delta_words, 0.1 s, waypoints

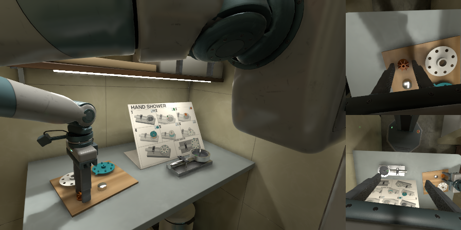R 77 -27 605, 1 100 -1, -85 1 -53, 128. L -259 382 462, 0 100 0, -71 0 70, 50. Base. Camera 406, 2 22 97, 100 -8 0

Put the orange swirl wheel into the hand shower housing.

R right 0 tipaway 0 L right 0 tipaway 0 close 50
